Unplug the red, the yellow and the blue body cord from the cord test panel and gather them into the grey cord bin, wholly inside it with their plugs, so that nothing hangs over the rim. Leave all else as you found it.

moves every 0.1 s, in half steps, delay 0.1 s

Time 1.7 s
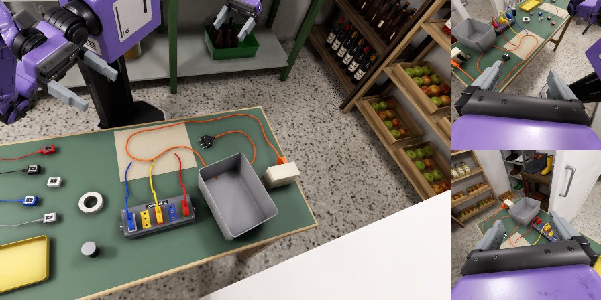C557 R451609348588535467466496406094e365664375 L522630446452554431424514564094e508592556

hold
R500494500 L500494500
R500482500e500482500 L500482500e500482500
R500464500e500464500 L500464500e500464500
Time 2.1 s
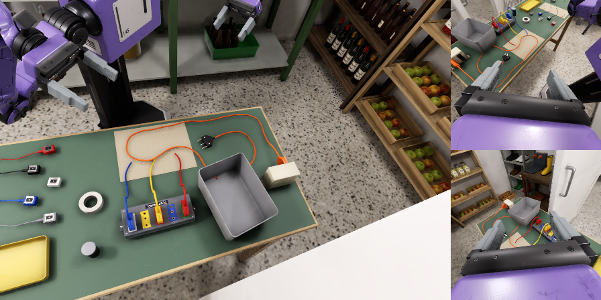C557 R451609348588535467466496406094e365664375 L522629446452554431424514564094e508592556

R500444500e501446498 L500444500e500446500
R499432502e500432496 L499432502e498438499
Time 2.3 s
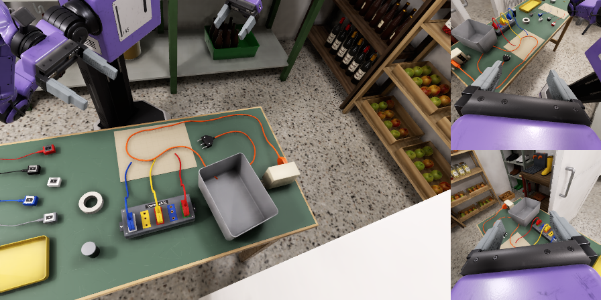C557 R451607348588535467466496406094e365662375 L523627446452554431424514564094e508590556

R499430502e500432496 L499432502e498438499
R499434502e499436497 L500434500e498440499
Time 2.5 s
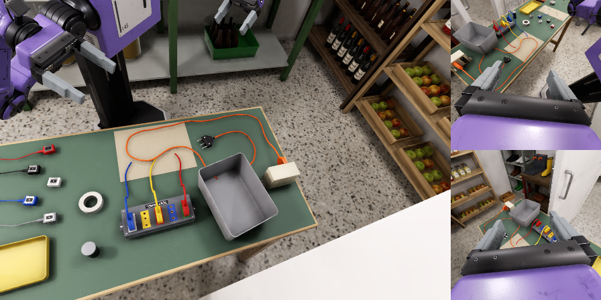C557 R451602348588535467466496406094e365657375 L522622446452554431424514564094e508586556

R500442500e500442500 L500442500e500442500
R500448500e499448502 L500448500e502444501
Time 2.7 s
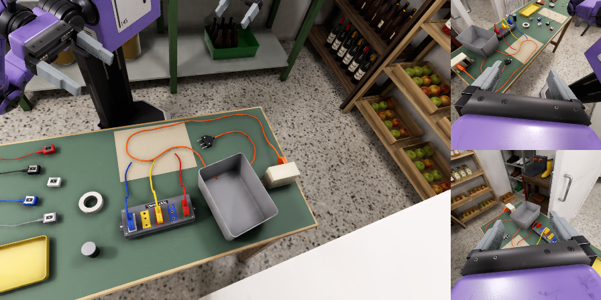C557 R451596348588535467466496406094e365652374 L522617446452554431424514564094e507581556

R500460500e499460506 L500460500e504450502
hold
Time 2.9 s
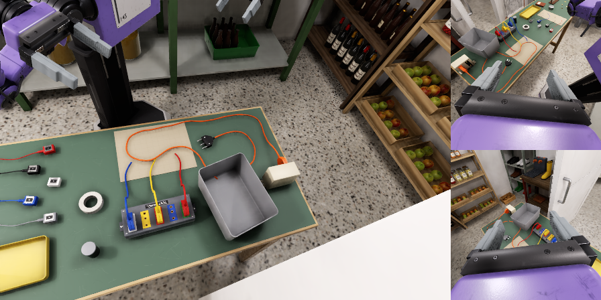C557 R451592348588535467466496406094e365647374 L522612446452554431424514564094e507576556

hold
hold
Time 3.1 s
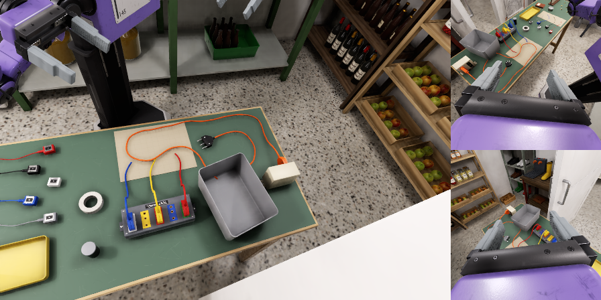C557 R451589348588535467466496406094e365645375 L522610446452554431424514564094e508573556

hold
hold
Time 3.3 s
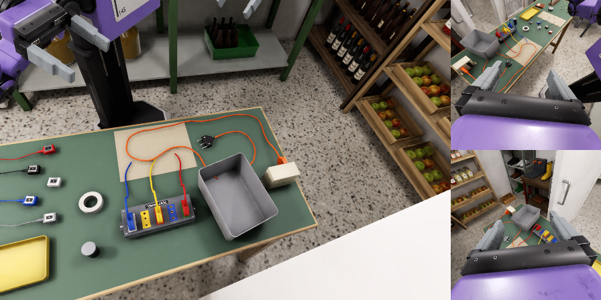C557 R451589348588535467466496406094e365645375 L522610446452554431424514564094e508572556

hold
R500498500
R498498495496502498500
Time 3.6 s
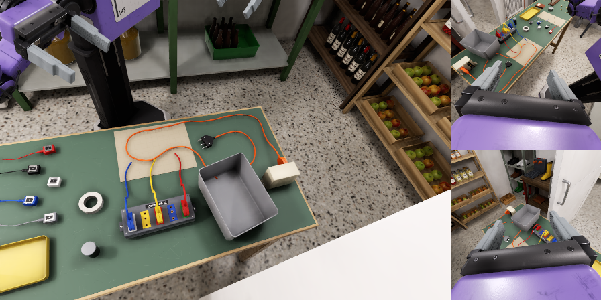C557 R451589348588535467466496406094e365645375 L522610446452554431424514564094e508572556

R492494480486504497500e508516502
R485492465472510492500e519536508
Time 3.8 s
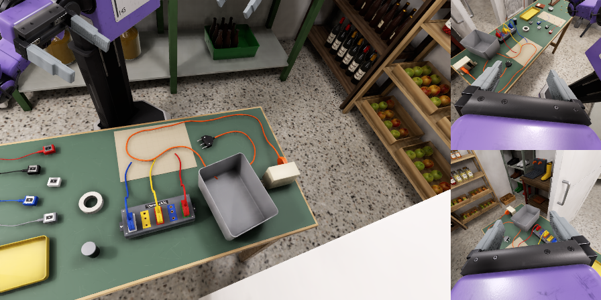C557 R451589347588534466466495406094e365645375 L522610446452554431424514564094e508572556

R475486446457516491500e533554511
R467482430445522489500e551572516
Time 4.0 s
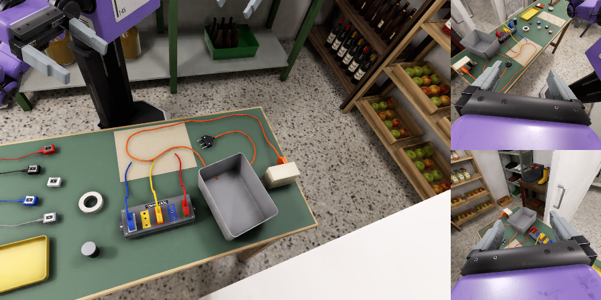C557 R450588345587530462464489408094e366646375 L522610446452554431424514564094e508572556

R462476423430530490500e574584519
R458468421422538492500e601592522
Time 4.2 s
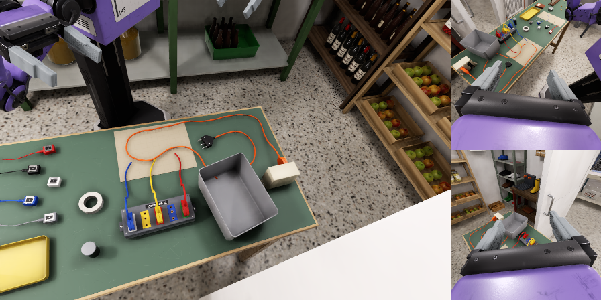C557 R447587339586521453458477412094e369651376 L522609446452554431424514564094e508572556

R457460427413546497500e628590528
R458450439410556502500e657580532
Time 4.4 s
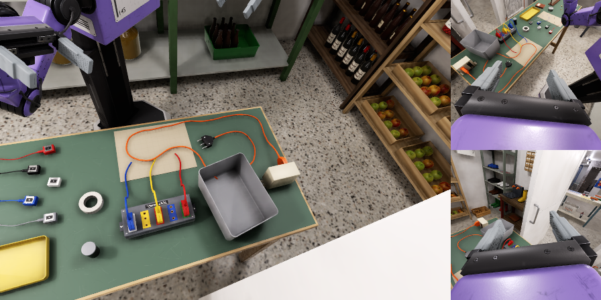C557 R444585333581508442449460424094e376659378 L522610446452554431424514564094e508572556

R458438459412564507500e683564539
R458432477422570510500e703540545
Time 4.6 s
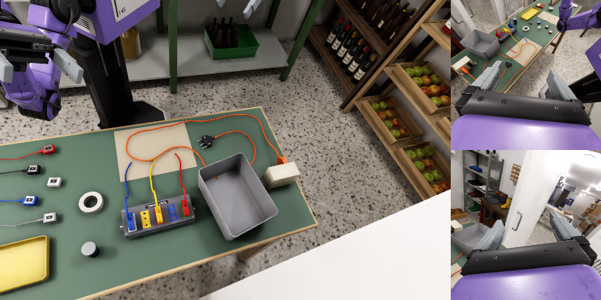C557 R440581328572492431439444444094e386665380 L522610446452554431424514564094e508572556

R471466464457564509500e707516554
R509562416522546498500e691502563
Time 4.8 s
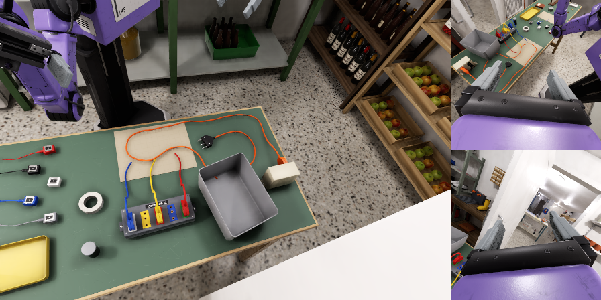C557 R437576326558478422433433469094e401670383 L522610446452554431424514564094e508572556

R563674375585524482500e663496573
R615756371624510471500e636492580
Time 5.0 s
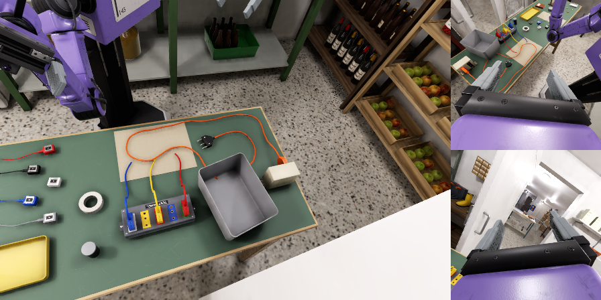C557 R437579320548481414429434476094e417670388 L522610446452554431424514564094e508572556

R648784409636504471500e614488579
R661766462629504476500e596482574
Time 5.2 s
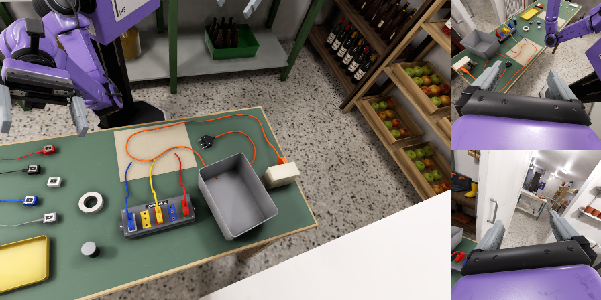C557 R446599308546507411423452457094e428670394 L522610446452554431424514564094e508572556

R653728507611504482500e581478566
R633680535592504490500e566478555
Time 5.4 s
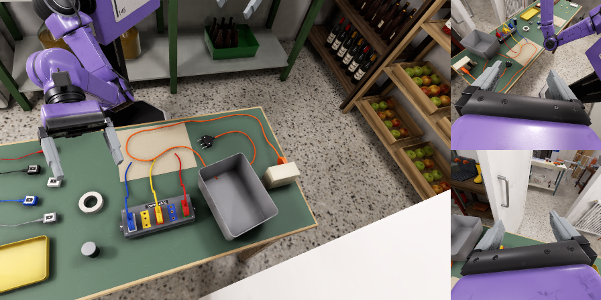C557 R458620305547533418421474445094e437669400 L522610445452554431424514564094e508572556

R606632543568504496500e550482543
R573588537546502499500e532486529
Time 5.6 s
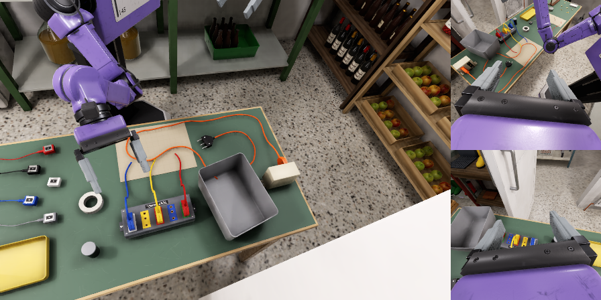C557 R469635308547551428420491441094e442667405 L523610446452554431424514564094e508572556

R542548523527502501500
hold
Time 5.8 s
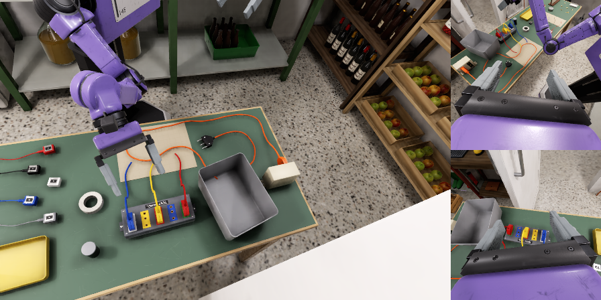C557 R475641311547559434419498441094e446666408 L523610446452554431424514564094e508572556

hold
hold
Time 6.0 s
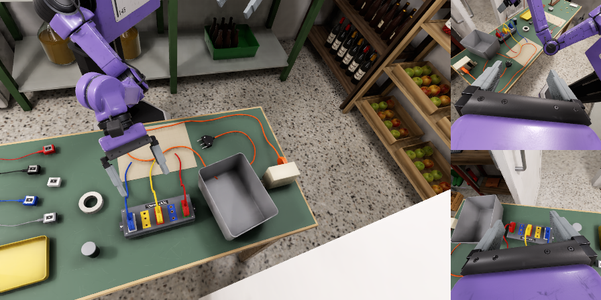C557 R476643311546561436419500441094e447666409 L523610446452554431424514564094e508572556

hold
R518512505500506500491e518496526
R536528513500516500474e533490554
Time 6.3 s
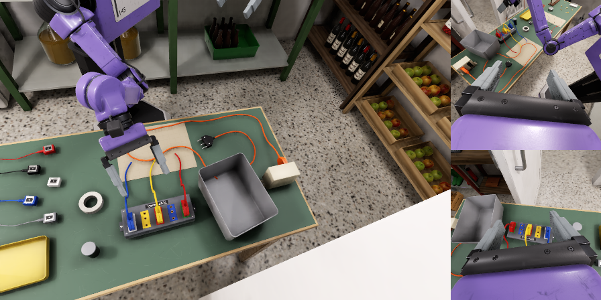C557 R476643311546562436419500441094e447665409 L522610446452554431424514564094e508572556

R566550524502528501500e539492580
R588566531502536501482
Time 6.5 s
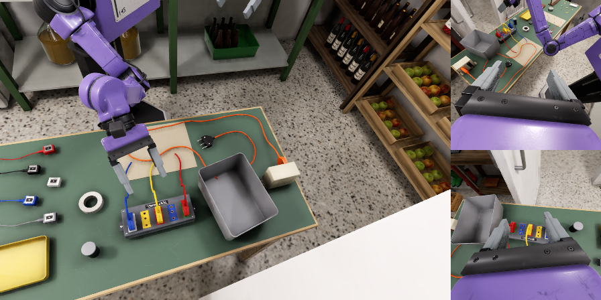C557 R478644312545562435418500443068e448665411 L522610446452554431424514564094e508572556

R598582532502540501500
R599596528500540500497
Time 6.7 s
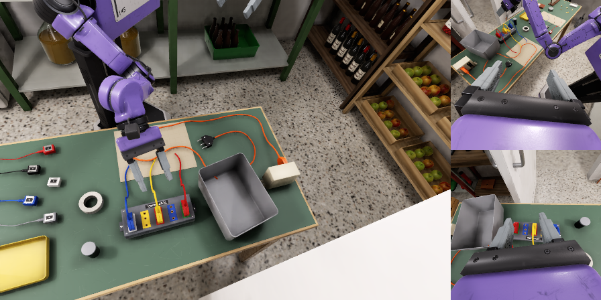C557 R484649314538562432413500451050e451664418 L522609446452554431424514564094e508572556

R578612512499532502500e493518542
R555624495e481526519
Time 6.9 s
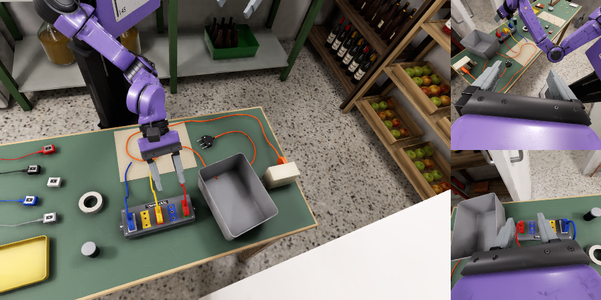C557 R492656316531563429408500461047e453665424 L523610446452554431424514564094e508572556

R531622480500510500500e476528498
R518606471e477524488
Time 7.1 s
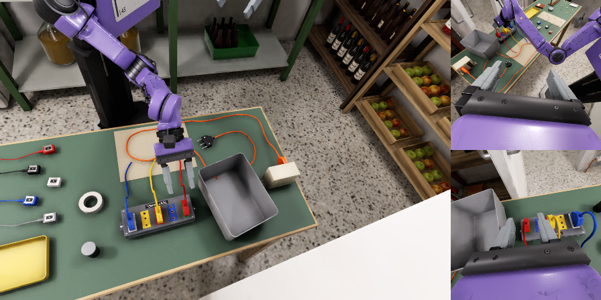C557 R497665317525563426405500468047e452666426 L523610446452554431424514564094e508572556

R513582468
R510560469
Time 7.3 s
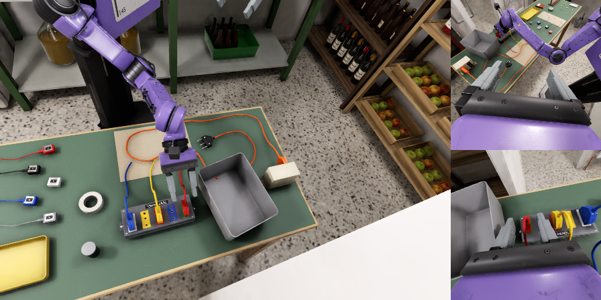C557 R499674315524563426405500469047e450668425 L522610446452554431424514564094e508572556

R506538476
hold
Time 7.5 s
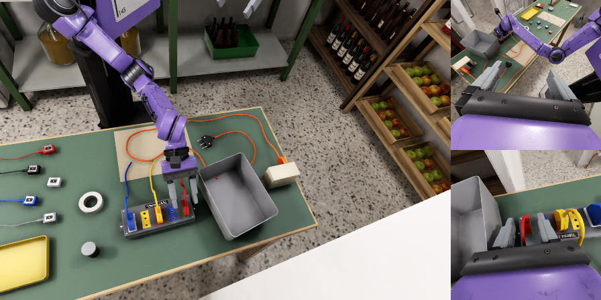C557 R500680312524563426405500470047e449669424 L522610446452554431424514564094e508572556

hold
hold
